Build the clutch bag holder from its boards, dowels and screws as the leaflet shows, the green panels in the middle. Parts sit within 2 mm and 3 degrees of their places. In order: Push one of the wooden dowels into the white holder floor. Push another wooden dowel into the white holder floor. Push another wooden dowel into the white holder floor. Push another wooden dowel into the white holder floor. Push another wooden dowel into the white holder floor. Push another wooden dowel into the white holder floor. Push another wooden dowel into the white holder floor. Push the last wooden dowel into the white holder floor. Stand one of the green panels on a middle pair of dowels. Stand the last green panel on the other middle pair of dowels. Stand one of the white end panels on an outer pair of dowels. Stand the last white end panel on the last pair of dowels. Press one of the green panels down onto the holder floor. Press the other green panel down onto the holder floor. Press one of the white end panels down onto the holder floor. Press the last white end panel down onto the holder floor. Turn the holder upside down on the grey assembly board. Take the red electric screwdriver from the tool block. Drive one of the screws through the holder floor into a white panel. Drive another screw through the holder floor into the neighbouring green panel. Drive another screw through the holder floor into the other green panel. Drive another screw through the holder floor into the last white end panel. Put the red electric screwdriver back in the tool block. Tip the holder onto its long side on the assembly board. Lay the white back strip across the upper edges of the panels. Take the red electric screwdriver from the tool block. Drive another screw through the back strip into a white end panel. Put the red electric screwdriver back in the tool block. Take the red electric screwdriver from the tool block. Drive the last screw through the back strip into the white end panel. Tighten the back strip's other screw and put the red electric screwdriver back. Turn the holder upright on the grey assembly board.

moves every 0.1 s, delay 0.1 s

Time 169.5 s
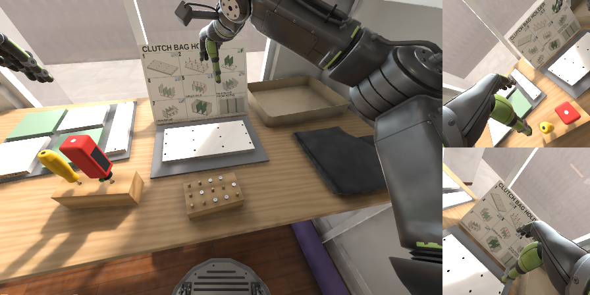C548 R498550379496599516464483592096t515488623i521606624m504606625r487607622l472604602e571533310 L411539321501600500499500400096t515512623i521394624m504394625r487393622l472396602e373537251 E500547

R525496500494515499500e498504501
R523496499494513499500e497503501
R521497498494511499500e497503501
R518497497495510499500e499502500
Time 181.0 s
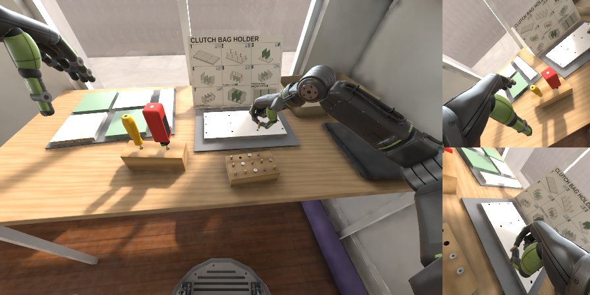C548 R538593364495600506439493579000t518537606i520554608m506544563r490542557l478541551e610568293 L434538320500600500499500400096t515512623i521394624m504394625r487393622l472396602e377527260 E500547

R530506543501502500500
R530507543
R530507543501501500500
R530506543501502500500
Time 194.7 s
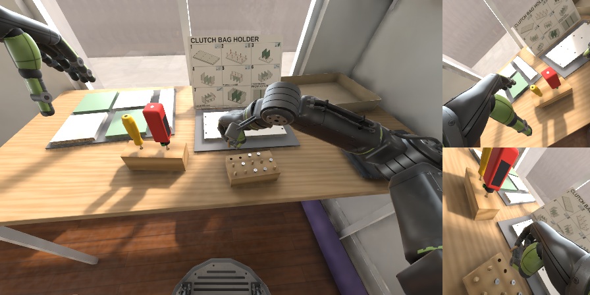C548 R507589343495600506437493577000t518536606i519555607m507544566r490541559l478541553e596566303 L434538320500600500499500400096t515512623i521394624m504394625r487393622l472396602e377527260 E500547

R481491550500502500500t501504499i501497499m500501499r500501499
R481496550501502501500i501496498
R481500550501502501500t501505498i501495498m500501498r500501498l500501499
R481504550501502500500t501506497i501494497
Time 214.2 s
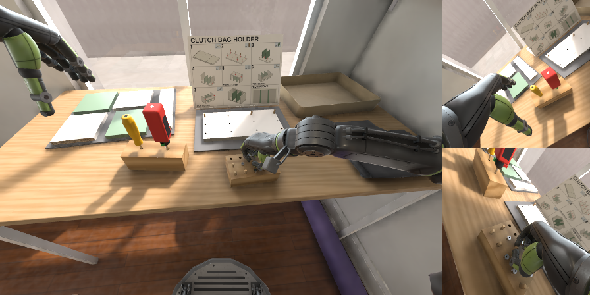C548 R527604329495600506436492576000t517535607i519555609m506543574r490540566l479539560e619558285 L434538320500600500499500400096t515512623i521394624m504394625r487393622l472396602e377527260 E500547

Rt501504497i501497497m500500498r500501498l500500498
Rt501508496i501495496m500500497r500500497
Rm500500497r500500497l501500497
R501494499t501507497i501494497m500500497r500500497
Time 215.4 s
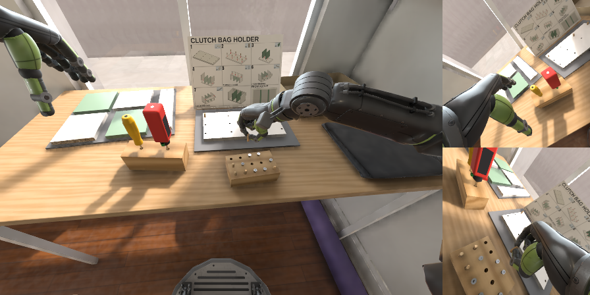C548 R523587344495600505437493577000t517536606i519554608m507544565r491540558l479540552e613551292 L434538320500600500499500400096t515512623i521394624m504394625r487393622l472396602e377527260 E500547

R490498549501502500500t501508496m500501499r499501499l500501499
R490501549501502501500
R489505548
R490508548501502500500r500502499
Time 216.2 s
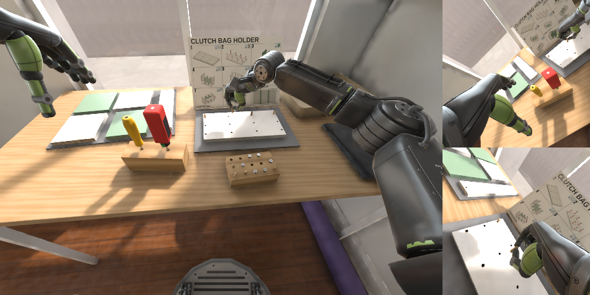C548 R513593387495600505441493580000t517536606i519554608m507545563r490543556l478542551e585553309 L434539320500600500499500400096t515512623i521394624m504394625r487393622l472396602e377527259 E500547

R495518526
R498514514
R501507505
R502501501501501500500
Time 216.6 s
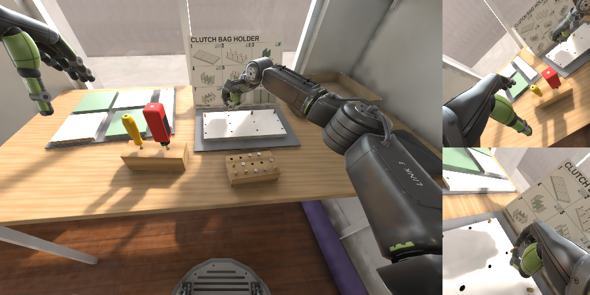C548 R511599397495600506442493581000t517536606i519554608m507545563r490543556l478542551e571557313 L434538320500600500499500400096t515512623i521394624m504394625r487393622l472396602e378527259 E500547

hold
R500499499
R500501498501500500500
R499507497
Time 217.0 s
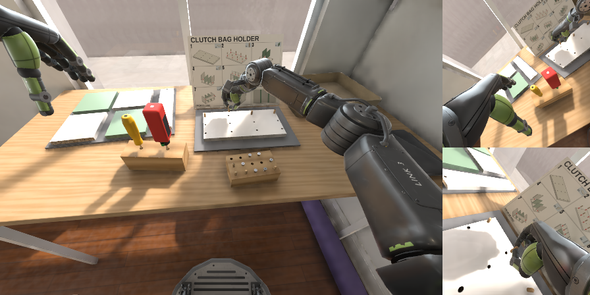C548 R511600398495600507442492581000t517536606i519554608m507545563r490543556l478542551e571557313 L434538320500600500499500400096t515512623i521394624m504394625r487393622l472396602e378527259 E500547

R500511496
R500510497
R501507499
R501504501
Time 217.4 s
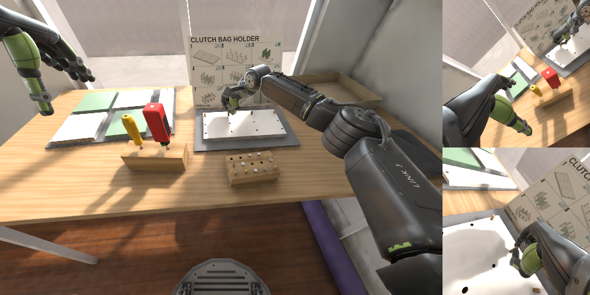C548 R511604397495600507443492581000t517536606i519554608m507545563r490543556l478542551e572560313 L434538320500600500499500400096t515512623i521394624m504394625r487393622l472396602e378527259 E500547

R501503501
hold
hold
hold
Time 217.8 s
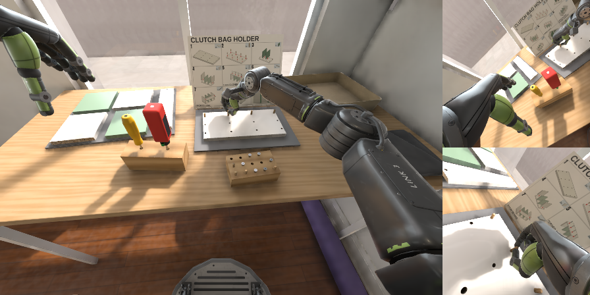C548 R511605398495600507442492581000t517536606i519554608m507545563r490543556l478542551e571560313 L434538320500600500499500400096t515512623i521394624m504394625r487393622l472396602e378527259 E500547

R501503498t502510494i502491495
R501506498t503518488i504484489m500500501r500499501l500500501
R501509498t504524483i505478483
R501513498i504478482
R502516499t504525483i505477482m500500499r500501499l500500499
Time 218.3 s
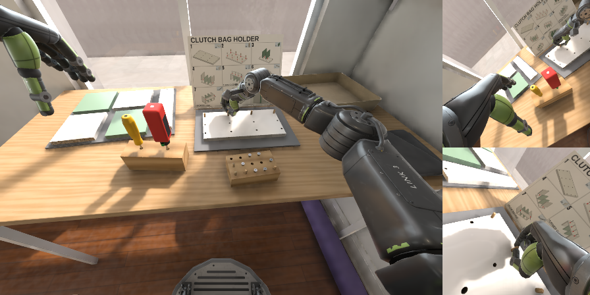C548 R511606398495600507442491581000t517536605i519554608m507545564r490542557l478542552e571561313 L434538320500600500499500400096t515512623i521394624m504394625r487393622l472396602e378527260 E500547

R502518499
R501517499
hold
hold
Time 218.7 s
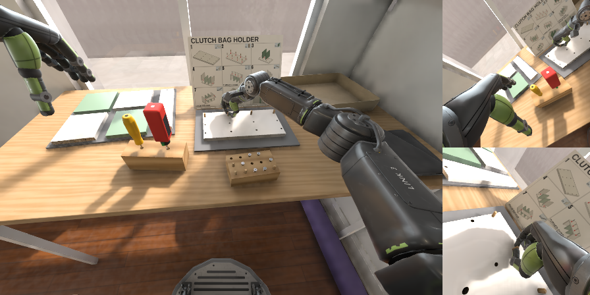C547 R511608398494600508443490581000t517537605i519554608m507544563r490543556l478542551e571562314 L434538320500600500499500400096t515512623i521394624m504394625r487393622l472396602e378527261 E500547

R501509499t504521487i505479485
R501502499t502515492i503485491
R501500499t501505497i501494497
R501497499t500499500i500501500
R501488499t500497500i500503500
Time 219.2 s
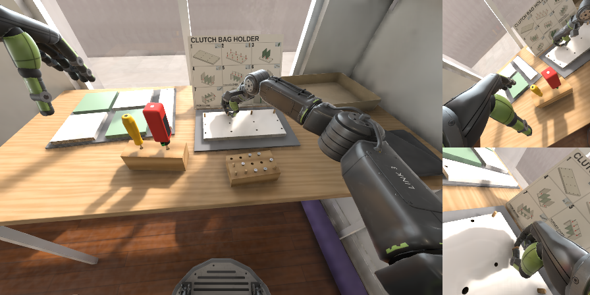C548 R511607397495600507442492581000t517536606i519554608m507544563r490543556l478542551e571562313 L434538320501600500499500400096t515512623i521394624m504394625r487393622l472396602e378527260 E500547

R501479498500500500500t500495500i500505500
R501473495t500494501i499508499m500499505r500498503l501498504
R501474490500499500500t501498501i499506500m500499506r500497504l500499503e509485499
R502478477m500500506r500500505l501498505e522487496
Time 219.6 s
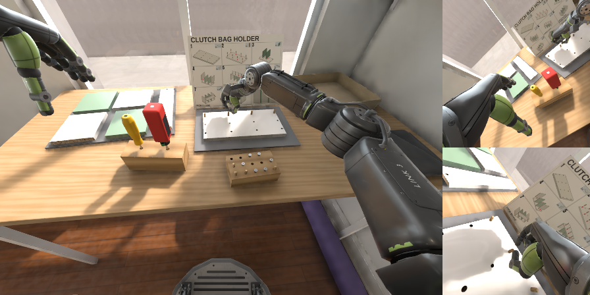C548 R511600396495600506442492581006t517531606i519560608m507544564r490542557l478541552e572558312 L434538320500600500499500400096t515512623i521394624m504394625r487393622l472396602e378527259 E500547

R502484463500499500500m500500506r500499503l500500503e534490492
R502489454500498500500m499500505r500500502l500500503
R502493450499498500500r500500502l500500502
R501495449m500500502r500500502
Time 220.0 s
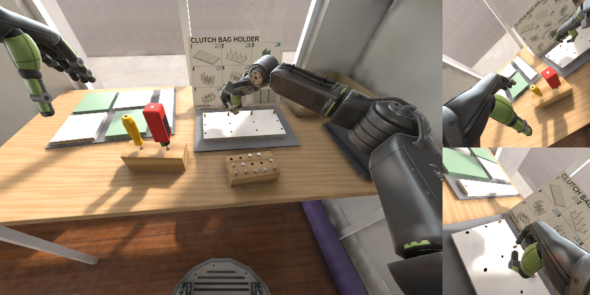C548 R511594383496600507441492580007t518531606i518563608m506543572r490541562l478540557e585554309 L434539320500600500499500400096t515512623i521394624m504394625r487393622l472396602e378527259 E500547

R501498449499498500500r500500502l501500501
R501499448r500500502l501500501e525496487
R501500448499498500500r500500502e521495488
R502500449l500500501
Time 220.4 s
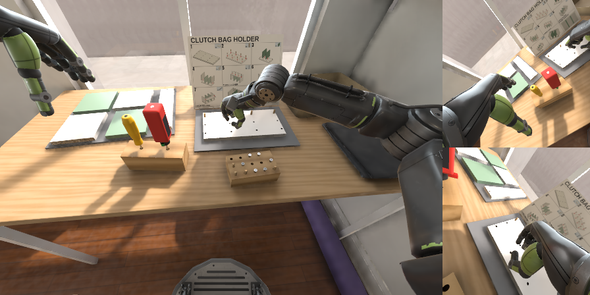C548 R511592361495600507439492579007t518531606i518563608m506543574r490541564l479540558e597553304 L434538320501600500499500400096t515512623i521394624m504394625r487393622l472396602e378527259 E500547

R502500449499498500500
R501501449
R501502451499498500500
R501501459
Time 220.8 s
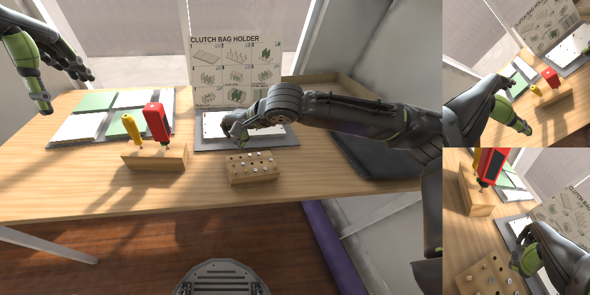C548 R512593336495600506437492577007t518531606i518563608m506543574r490541566l478540559e606552298 L434538320500600500499500400096t515512623i521394624m504394625r487393622l472396602e378527260 E500547

R501500469500498500500e504496496
R500500483
hold
R501500499499500500500
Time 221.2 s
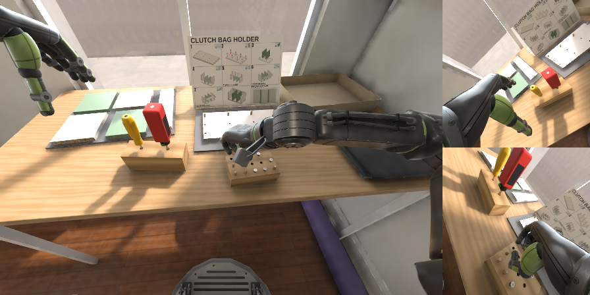C548 R512594325495600507435492576007t518531606i518563608m506543574r490541566l478540559e607552297 L434538320500600500499500400096t515512623i521394624m504394625r487393622l472396602e377527260 E500547

hold
R501501500
R500510501
R501519502
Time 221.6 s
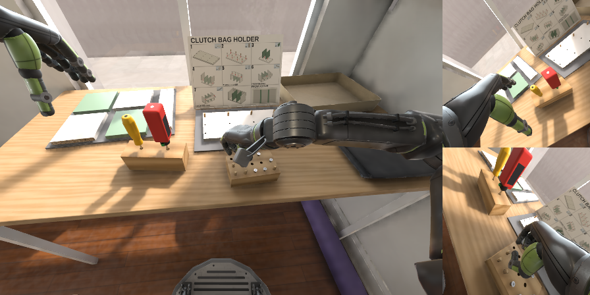C548 R512594325495600506435492576007t518531606i518563608m506543574r490541566l478540559e607553297 L434538320500600500499500400096t515512623i521394624m504394625r487393622l472396602e378527260 E500547

R501522502
R501520501
R501512499
hold
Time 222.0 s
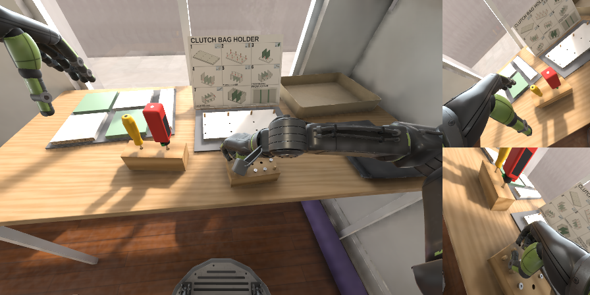C548 R512604326495600506435492576007t518531606i518563608m506543574r490541566l478540559e607558297 L434538320500600500499500400096t515512623i521394624m504394625r487393622l472396602e377527260 E500547

hold
hold
hold
hold
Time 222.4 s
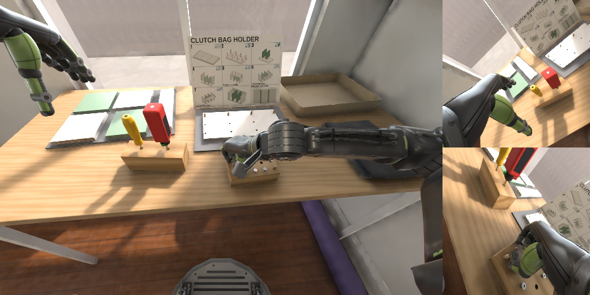C548 R512604326495600506435492576007t518531606i518563608m506543574r490541566l478540559e608558297 L434538320500600500499500400096t515512623i521394624m504394625r487393622l472396602e378527260 E500547

Rt500505500i501495500
hold
Ri501495500
Ri500495500
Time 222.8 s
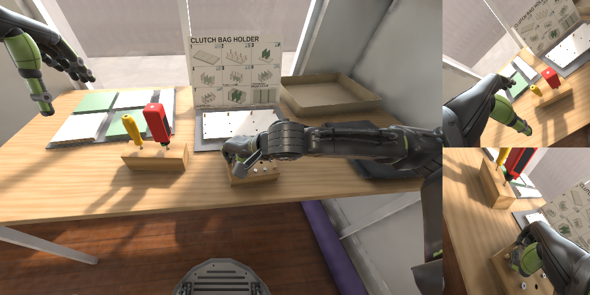C548 R512604326495600506435492576001t518535607i519559608m506543574r490541566l478540559e608558297 L434538320500600500499500400096t515512623i521394624m504394625r487393622l472396602e378527260 E500547

Ri500495500
Rt500496500i500497500
Rt500500498i500498498m500500499
Rt501505497i501496497m500500497r500500497l500500498
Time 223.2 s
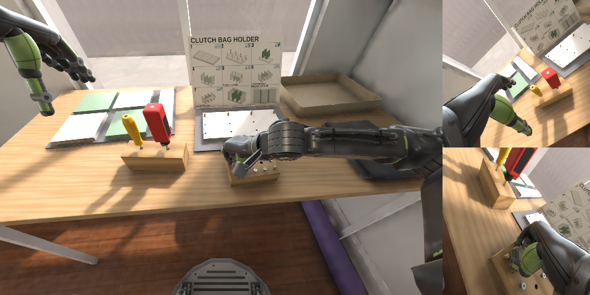C548 R512604326495600506435492576001t518534607i519555608m507543574r490541566l478540559e608558297 L434538320500600500499500400096t515512623i521394624m504394625r487393622l472396602e378527260 E500547

Rt501508496i502494496l501500497
Ri501495497m500500497r500500497
R500494499t501507497i501493497m500500497r500500497l501501498
R500483499m500500497l500500498
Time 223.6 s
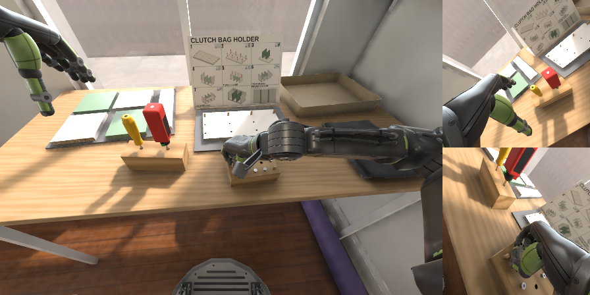C548 R512604326495600506436492576000t518536605i520554607m507543571r490541563l479540557e608558297 L434538320500600500499500400096t515512623i521394624m504394625r487393622l472396602e377527260 E500547

R502475501m500500497r500500497l500500498
R506471505m500500497l500500498
R514473513500501500500m500500497r499501497l500501498
R525477523500502500500
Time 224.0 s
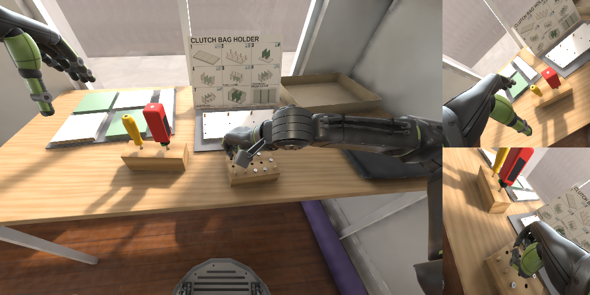C548 R513595327495600506435492576000t518535606i520554608m507543567r491541559l479540554e608553296 L434538320500600500499500400096t515512623i521394624m504394625r487393622l472396602e378527260 E500547

R533484530m500500497r500501498l500501498e518491483
R537490534500502501500
R538495535
R537499535500501500500m500502499r499501499l500501499
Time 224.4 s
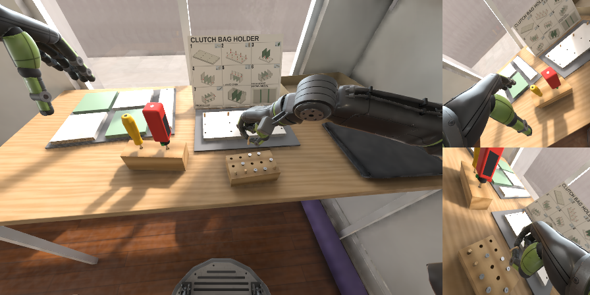C548 R528587342495600506438492578000t518535606i520554608m507543563r490542557l478541552e616550288 L434538320500600500499500400096t515512623i521394624m504394625r487393622l472396602e378527260 E500547

R537502535500502500500
R537505535
R537508534
R537510534501502499500
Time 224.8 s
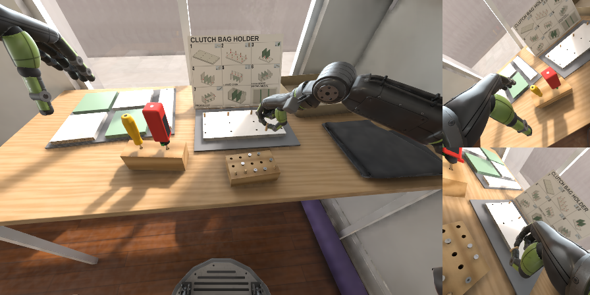C548 R544589357495600506439492579000t518535606i520554608m507545563r490542556l478542551e619553286 L434538320500600500499500400096t515512623i521394624m504394625r487393622l472396602e377527260 E500547

R536513533
R533517532500502500500e497507503
R528518527e496507504
R520518518501501500500e497507503
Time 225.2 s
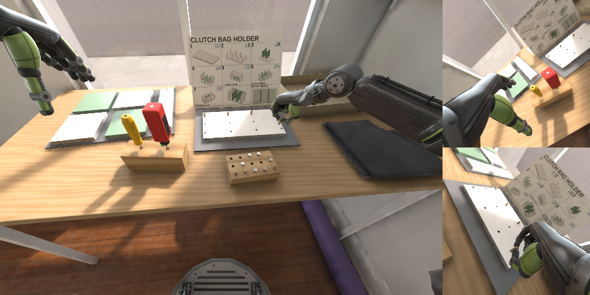C548 R558595370495600506441492581000t518535606i520554608m507545563r490542556l478542551e618556287 L434538320500600500499500400096t515512623i521394624m504394625r487393622l472396602e377527260 E500547

R512514510
R505505504501501499500
R501500500
hold
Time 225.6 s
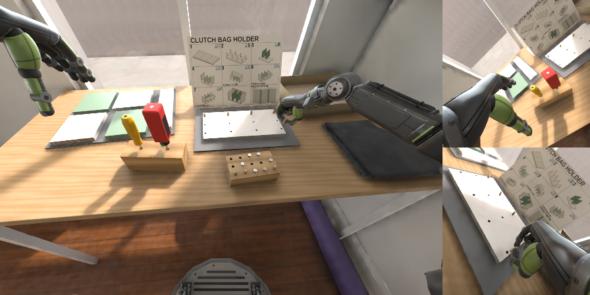C548 R564601376495600506442492581000t518535606i520554608m507545563r490542556l478542551e617558288 L434538320500600500499500400096t515512623i521394624m504394625r487393622l472396602e377527259 E500547

hold
R500504498
R499509497
R500509498
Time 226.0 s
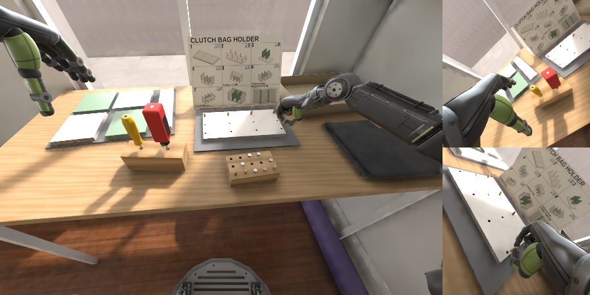C548 R564601376496600507442492581000t518535606i520554608m507545563r490542556l478542551e617558288 L434538320500600500499500400096t515512623i521394624m504394625r487393622l472396602e377527259 E500547

R500506500
R500504500
R500503500
hold
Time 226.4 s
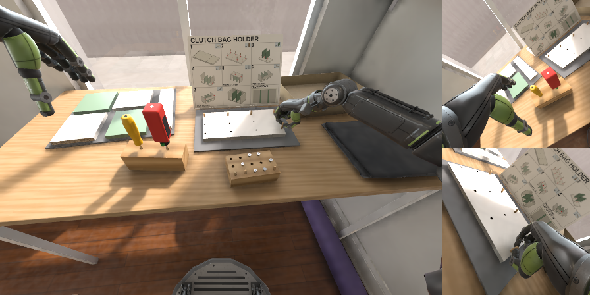C548 R563605376496600507442492581000t518535606i520554608m507545563r490542556l478542551e617560288 L434538320500600500499500400096t515512623i521394624m504394625r487393622l472396602e377527259 E500547

R500500499
hold
hold
R500502499t502514493i502488492m500499501r500500501l501499501
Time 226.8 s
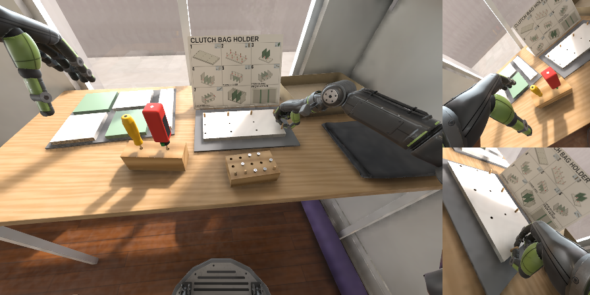C548 R563605376496600507442492581000t518535606i520554608m507545563r490542556l478542551e617560288 L434538320500600500499500400096t515512623i521394624m504394625r487393622l472396602e377527259 E500547

R500505498t504522486i504481485m500499502
R500509498t504525483i505478482m500500501
R500513498r500501499l500500499
R500516498m500500499
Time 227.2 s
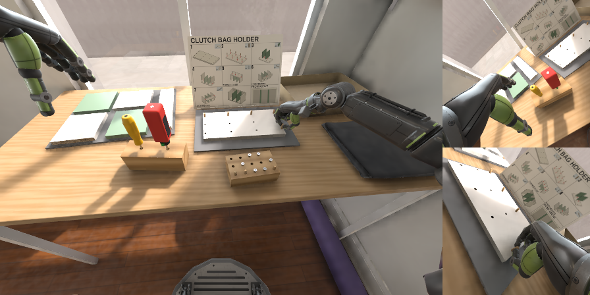C548 R563607376495600507443491581000t518536606i519554607m507545564r490543557l478541552e617561288 L434538320500600500499500400096t515512623i521394624m504394625r487393622l472396602e377527260 E500547

R500518498m500500499
R500517498t504525483
hold
hold
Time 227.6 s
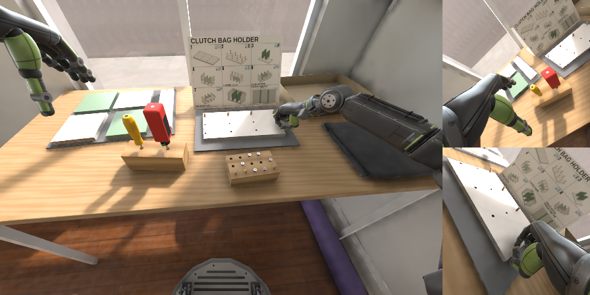C547 R563608377495600508443490581000t517536605i519554607m507545563r490543556l478542551e617562288 L434538320500600500499500400096t515512623i521394624m504394625r487393622l472396602e377527260 E500547

hold
hold
hold
R500507499t503523486i505478484
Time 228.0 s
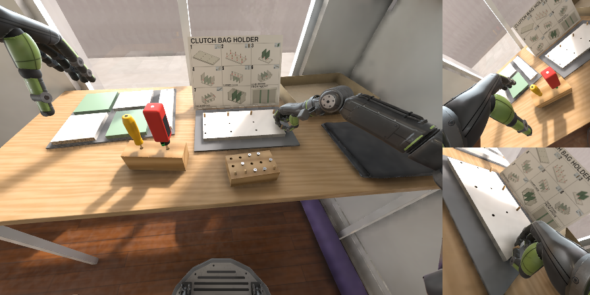C548 R563609377495600508443491581000t517537605i519554607m507545563r490543556l478542551e617562288 L434538320500600500499500400096t515512623i521394624m504394625r487393622l472396602e377527260 E500547

R499501499t502516491i503484489
R499499499t501505497i501494497
R499496499t500499500i500501500
R499487499t500496501i499503500
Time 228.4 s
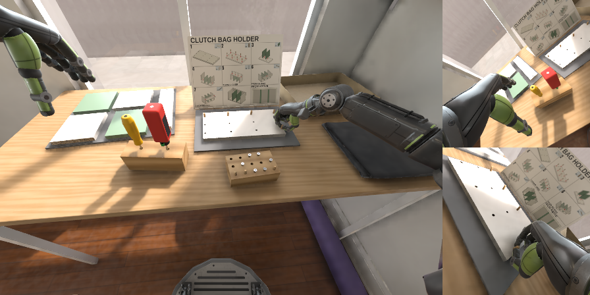C548 R563608376496600506442492581000t517536605i519554608m507545563r490543556l478542551e617561287 L434538320500600500499500400096t515512623i521394624m504394625r487393622l472396602e377527259 E500547

R499476498t500495501i499505499
R498470494t500493500i499508499m500499505r500498503l500499504e503487498
R496472487500499500500t500498500i499506500m500498507r500497504l500499503e506486494
R490478473500498500500m500498507r500498507l501498506e510489489
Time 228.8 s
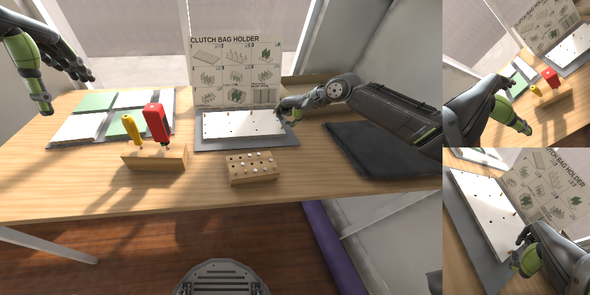C548 R563599374496600507442492581008t517530606i518561607m507544566r490542558l478541553e617558287 L434538320500600500499500400096t515512623i521394624m504394625r487393622l472396602e377527259 E500547

R484484459500498501500m500500506l501500503e515492482
R482491451500498500500r500499503l500500503
R481495448499498500500t500500501m500501503r500500502l500500502
R480497448499498500500r500500502
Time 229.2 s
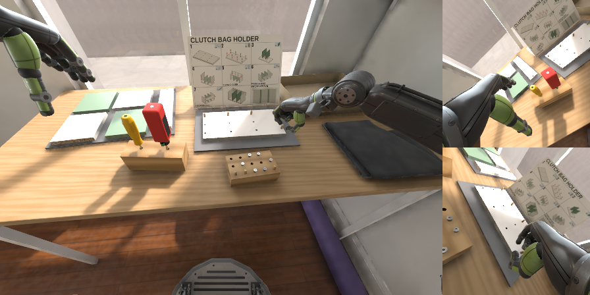C548 R555593354495600507440492579008t517531606i518563608m507543573r490540564l478540558e625554277 L434538320500600500499500400096t515512623i521394624m504394625r487393622l472396602e377527260 E500547

R480499448499498500500
R480501448500497500500r500500501l501500501
R481502450500497501500r500500501
R484501458499498501500
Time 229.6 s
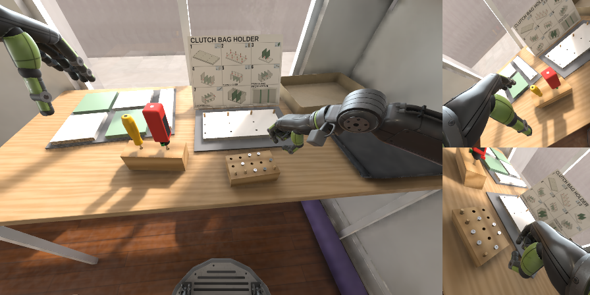C548 R546594331495600507437491577008t517531607i518563608m507544574r490540566l479540559e629554270 L434538320500600500499500400096t515512623i521394624m504394625r487393622l472396602e377527260 E500547

R488501468499498500500
R494501483e501497498
R498500495l500499500e500497500
Re500499501
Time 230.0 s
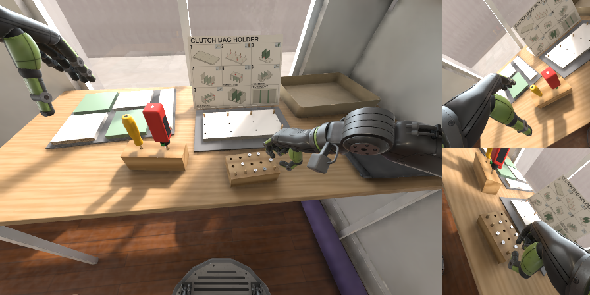C548 R543594323495600506436492576008t517531607i518563608m507544574r490540566l479539559e630554268 L434539320500600500499500400096t515512623i521394624m504394625r487393622l472396602e377527260 E500547

hold
hold
hold
R500509501
R500518502
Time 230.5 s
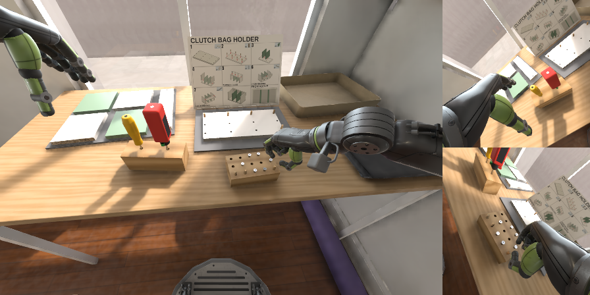C548 R543595323495600506436492576008t517531607i518563608m507544574r490540566l479539559e630555268 L434538320500600500499500400096t515512623i521394624m504394625r487393622l472396602e377527260 E500547

R501521501
R501518501
R501511500
hold
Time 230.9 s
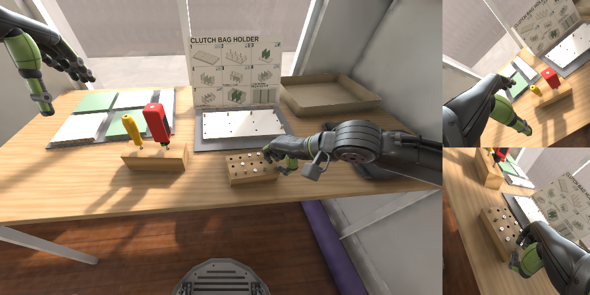C548 R543603324495600506435492576008t517531607i518563608m507544574r490540566l479539559e630558268 L434538320500600500499500400096t515512623i521394624m504394625r487393622l472396602e377527260 E500547

hold
hold
Rt500505500i500495500
hold
Ri501495500
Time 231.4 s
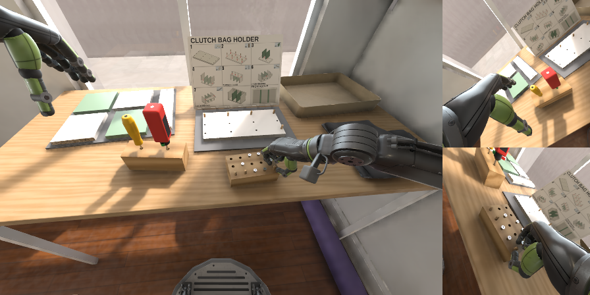C548 R543603324495600506436492576004t517533607i518561608m507544574r490540566l479539559e630558268 L434538320500600500499500400096t515512623i521394624m504394625r487393622l472396602e377527260 E500547

Ri501495500
Rt500501500i501495500
Rt500497500i500495500
Rt500500499i500499499
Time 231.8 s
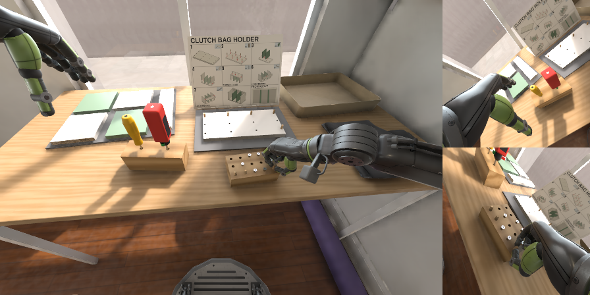C548 R543603324495600506436492576000t517535607i519555608m507544574r490540566l479539559e630558268 L434538320500600500499500400096t515512623i521394624m504394625r487393622l472396602e377527260 E500547

Rt501504497i501497497m500500498r500501498l500501498
Rt501508495i501496496m500500497r500500497l501500497
Rt501507496i501495497m500500497r500500497l501501497
R500494500t501508497i501494498m500500497r500500497l501501497
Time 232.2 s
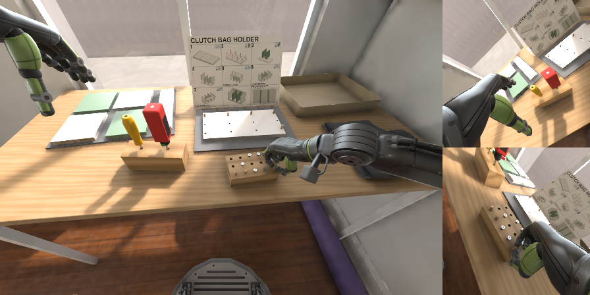C548 R543603324495600506436492576000t518536605i519554607m507544572r490540564l479539557e630558268 L434538320500600500499500400096t515512623i521394624m504394625r487393622l472396602e377527260 E500547

R500483500t501507497m500500497r500500497
R497474502t501508497i501493497m500500497r500500497l500500498
R493471505t501508496m500500497r500500497l500500498
R485473512500501500500e487488522
